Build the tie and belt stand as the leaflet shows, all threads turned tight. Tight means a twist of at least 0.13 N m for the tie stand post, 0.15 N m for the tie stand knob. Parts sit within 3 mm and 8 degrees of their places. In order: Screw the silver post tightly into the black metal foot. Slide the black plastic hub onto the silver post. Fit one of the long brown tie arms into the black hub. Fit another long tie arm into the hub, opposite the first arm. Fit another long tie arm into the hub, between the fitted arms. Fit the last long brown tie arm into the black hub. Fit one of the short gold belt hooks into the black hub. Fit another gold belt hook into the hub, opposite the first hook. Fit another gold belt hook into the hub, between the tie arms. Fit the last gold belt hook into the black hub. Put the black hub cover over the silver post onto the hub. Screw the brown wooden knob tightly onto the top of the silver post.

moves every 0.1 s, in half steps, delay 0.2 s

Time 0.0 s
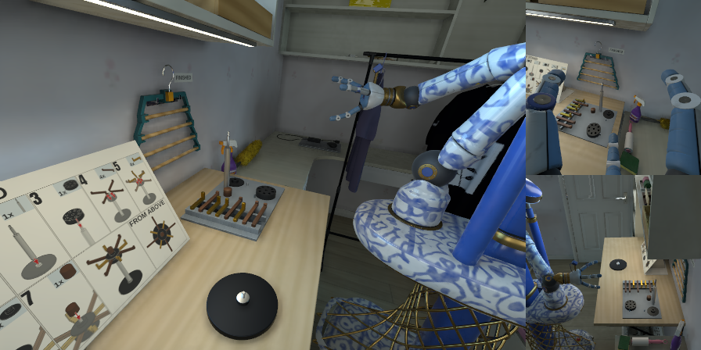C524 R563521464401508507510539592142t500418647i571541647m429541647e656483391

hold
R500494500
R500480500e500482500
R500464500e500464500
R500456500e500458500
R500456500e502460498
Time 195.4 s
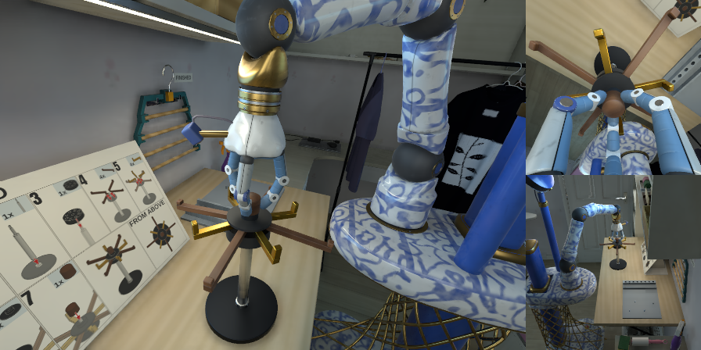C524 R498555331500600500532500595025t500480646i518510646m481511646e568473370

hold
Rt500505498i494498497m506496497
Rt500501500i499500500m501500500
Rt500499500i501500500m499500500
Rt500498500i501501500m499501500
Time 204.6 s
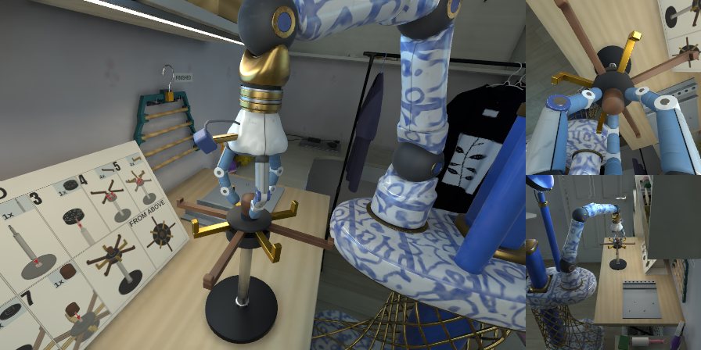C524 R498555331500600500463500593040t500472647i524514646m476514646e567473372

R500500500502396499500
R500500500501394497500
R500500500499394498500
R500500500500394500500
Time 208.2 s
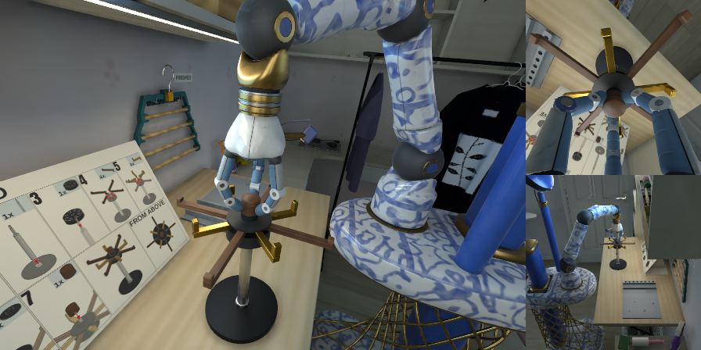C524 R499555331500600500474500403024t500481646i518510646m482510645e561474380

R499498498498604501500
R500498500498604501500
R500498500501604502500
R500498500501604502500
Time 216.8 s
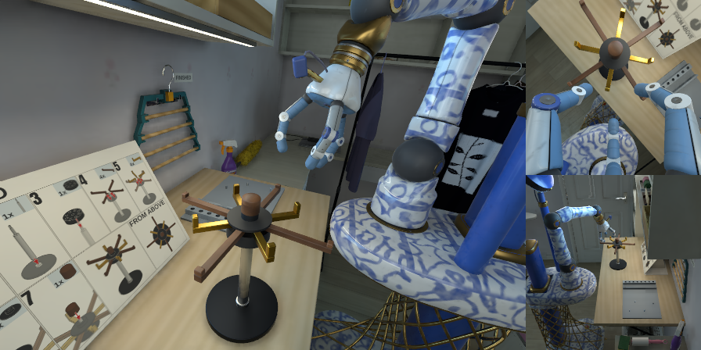C524 R520537343470594483493516598069t500458647i537521646m463521646e608464396

done
